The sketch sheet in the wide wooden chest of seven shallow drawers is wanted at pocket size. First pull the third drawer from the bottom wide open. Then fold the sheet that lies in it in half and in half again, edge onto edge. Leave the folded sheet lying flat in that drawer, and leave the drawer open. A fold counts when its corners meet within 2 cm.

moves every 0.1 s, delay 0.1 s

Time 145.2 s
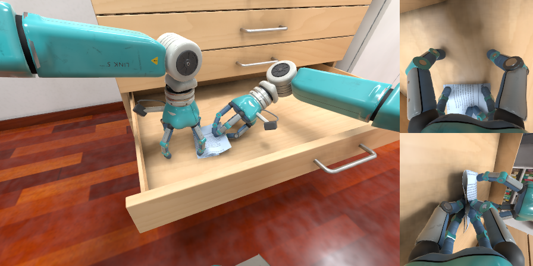C540 R510575340424557469436442551004t500490625i508500623m500507623r489500624e592533298 L487577334498600502419498559092t500553623i553500623m500447623r446500623e436504287

hold
hold
L499497499
L498493499m500501501
L497491498
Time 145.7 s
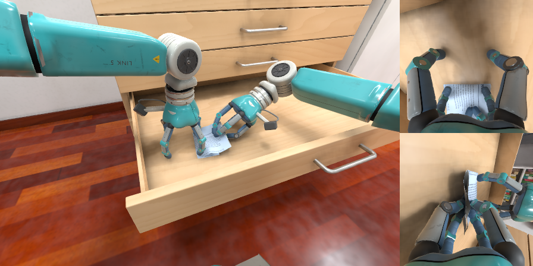C540 R510575340424557469436442551004t500490625i508500623m500507623r489500624e592533298 L487576334498600501420498559092t500553623i553500623m500448623r447500623e435504287

L497489498m500499500
L496487498
R500498499 L494487497499499500500
R502492498500500501500 L493491491499496500500
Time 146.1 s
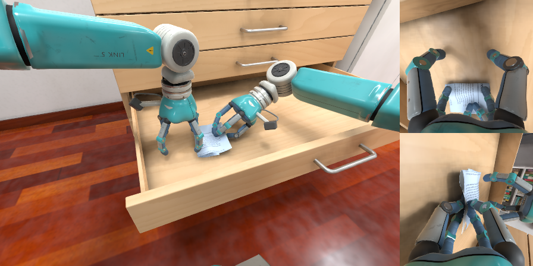C540 R510575340424557469436442551004t500490625i508500623m500507623r489500624e592533298 L485572333498600501419498559092t500553623i553500623m500447623r447500623e431502288

R504484496500501502500 L492495486500493500500
R506477495499501503500 L493499483500492499500
R507473494499501503500 L493501481499491499500
R507471493499501503500 L493502481499490500500
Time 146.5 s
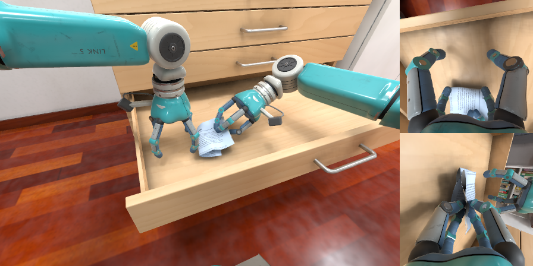C540 R512568339422554470438441552004t500490625i508500623m500507623r489500624e597531296 L482571327499600500414499551093t500553623i553500623m500447623r447500623e423505286

R507471493499501503500 L493502483500491500500
R506476494499501503500 L496501489
R504481496498502502500
R503489498491506499500
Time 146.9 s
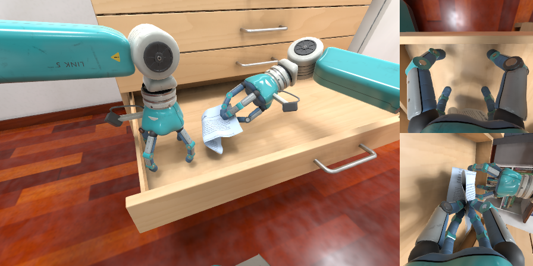C540 R514558336419551470441439553004t500490625i508500623m500507623r489500624e601530294 L480572321499600500409500542093t500553623i553500623m500447623r447500623e419507285

R501495499483511495500
R500499499473516491500
R500499499466520488500 L500498500500499500500
R500499500461524486500
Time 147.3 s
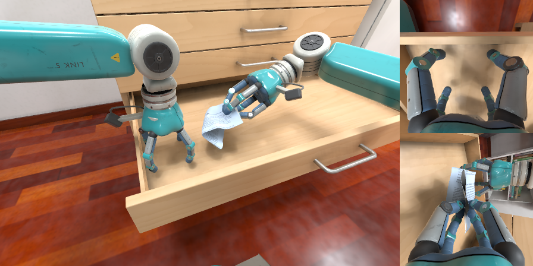C540 R515555336418549470450466580004t500490625i508500623m500507623r489500624e603529294 L480572321499600500409500542093t500553623i553500623m500447623r447500623e419507285

R500498500458526484500 L500499499
R500498500457526484500
R500499500457527484500
R500499500457527484500
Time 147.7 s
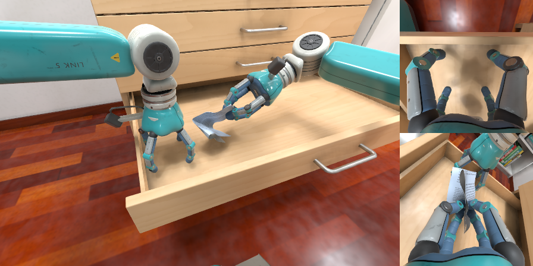C540 R515555336419550470485532594004t500490625i508500623m500507623r489500624e604527295 L480572321499600499409500541093t500553623i553500623m500447623r447500623e419507285

R500498499457527485500
R500498500457527485500
R500499500457527484500
R500499500457526484500
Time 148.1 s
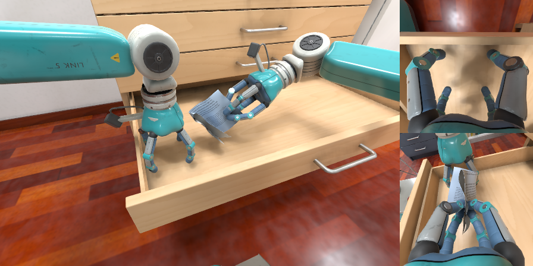C540 R515555336418549470530580552004t500490625i508500623m500507623r490500624e606524297 L480572321499600499409500541093t500553623i553500623m500447623r447500623e419507285

R500498499457526484500
R500498499458526484500
R500499499461525486500
R501499500467521488500
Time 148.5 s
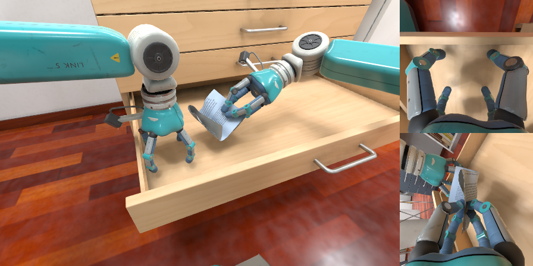C540 R515555336419550470556580480004t500490625i508500623m500507623r490500624e608522299 L480572321499600499409500541093t500553623i553500623m500447623r447500623e419507285

R501498500474516491500
R500498500486509495500
R500499500496503498500
hold
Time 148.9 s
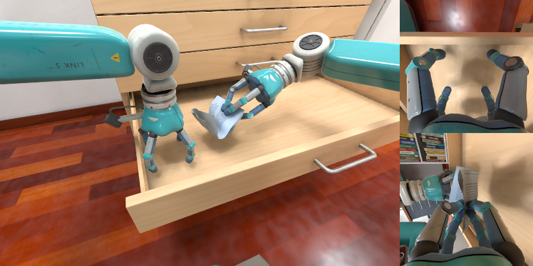C540 R515555336418550470557562446004t500490625i507500623m500507623r490500624e609520299 L480572321499600499409500541093t500553623i553500623m500447623r447500623e419507285

hold
R498503496500503499500
R495507492500506499500
R492511488501508499500
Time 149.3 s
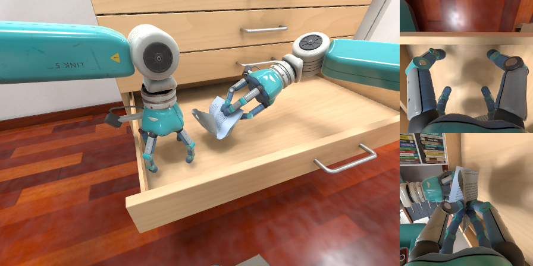C540 R514557335418550473556561444004t500490625i507500623m500507623r490500624e609521298 L480572321499600499409500541093t500553623i553500623m500447623r447500623e419507285

R491513487501510498500
R492514487501510498500
R494515489501508498500
R496515493500505497500
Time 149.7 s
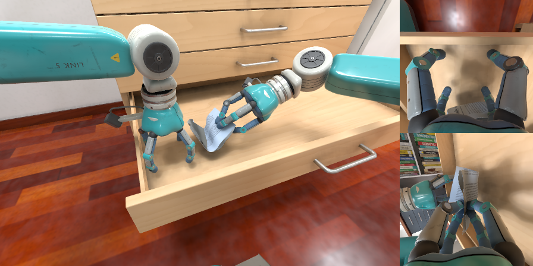C540 R511563330416553485550560438004t500490625i507500623m500507623r490500624e610524291 L480572321499600499409500541093t500553623i553500623m500447623r447500623e419507285

R498514496500503497500
R498513498501502497500
R498513498501501497500
R498511498
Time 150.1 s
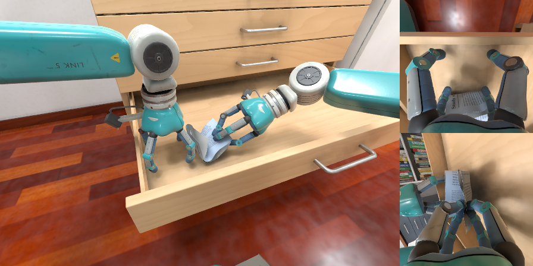C540 R510570328418557489549559436004t500490625i507500623m500507623r490500624e609526290 L480572321499600499409500541093t500553623i553500623m500447623r447500623e419507285

R498509499500500499500
R498507499500500499500
R498505499
hold
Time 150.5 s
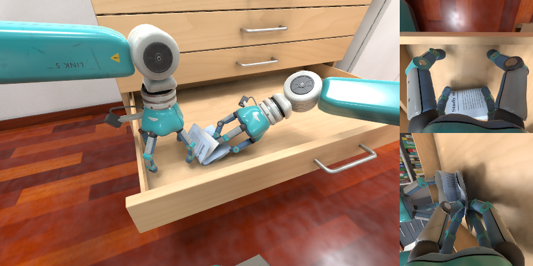C540 R509574328419558489550558436004t500490625i507500623m500507623r490500624e607527290 L480572321499600499409500541093t500553623i553500623m500447623r447500623e419507285

hold
hold
Rt500492498i506500500m500506500r494500500
hold
Rt500491499i507500501m500507501r494500500
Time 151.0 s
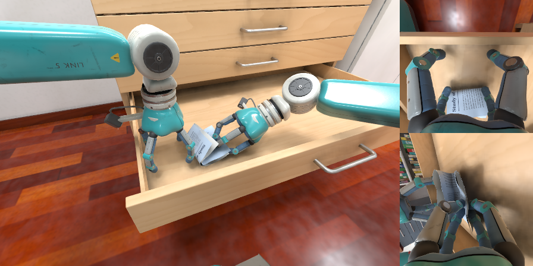C540 R508575328419558489550558436012t500485623i510500622m500510622r487500624e607527290 L480572321499600499409500541093t500553623i553500623m500447623r447500623e419507285

Rr494500500
Rr495500499
hold
hold
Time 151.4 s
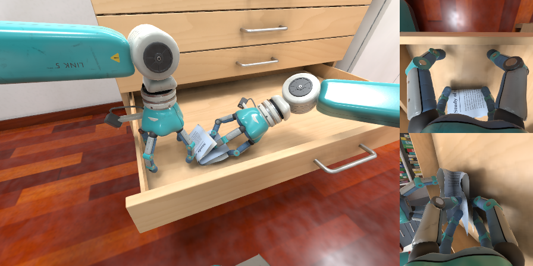C540 R508575328419558489550558436021t500480623i515500623m500514623r481500623e607527290 L480572321499600499409500541093t500553623i553500623m500447623r447500623e419507285

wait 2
R503497500500500499500
R506496501
R508495501501500499500
R508495501
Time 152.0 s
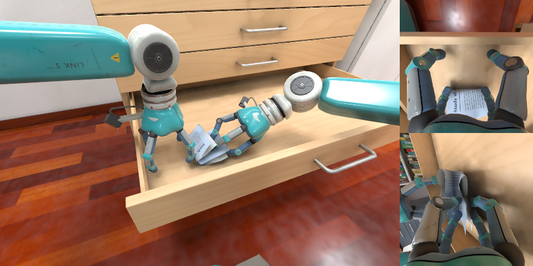C540 R510574328420559489551557436021t500480623i515500623m500514623r480500623e609526290 L480572321499600499409500541093t500553623i553500623m500447623r447500623e419507285

R508494501500499499500
R508493502500498499500
R508493503500498499500
R509493504500497499500
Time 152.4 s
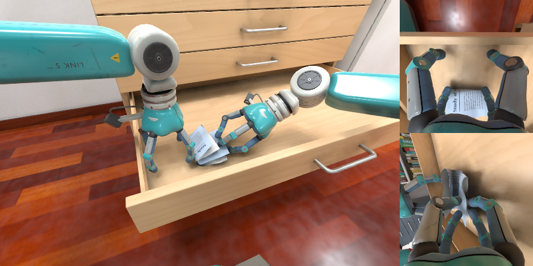C540 R514572329421560488553557437021t500480623i515500623m500514623r480500623e611523291 L480572321499600499409500541093t500553623i553500623m500447623r447500623e419507285

R507494507500493498500
R504496511501488498500
R503497513501486498500
R502497513501487498500
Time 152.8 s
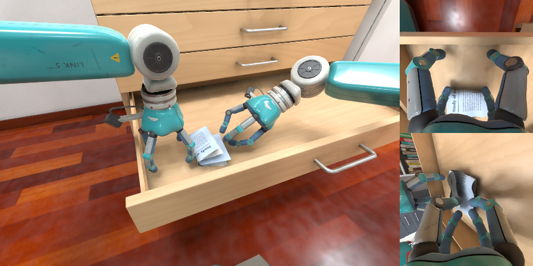C540 R516570333425562478562556445021t500480623i515500623m500514623r480500623e609521298 L480572321499600499409500541093t500553623i553500623m500447623r447500623e419507285

R500497508500492498500
R500498503500497499500
R500498500
hold
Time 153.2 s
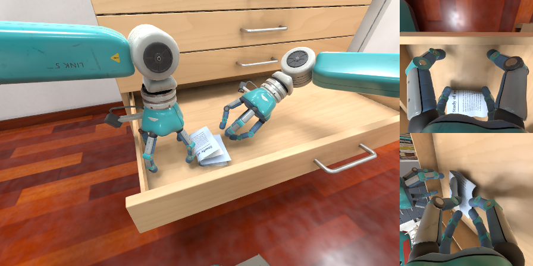C540 R517570336429564471569555452021t500480623i515500623m500514623r480500623e606521302 L480572321499600499409500541093t500553623i553500623m500447623r447500623e419507285

hold
Rt500486500r492500500
Rt500478503r486500503
Rt500477503r486500503
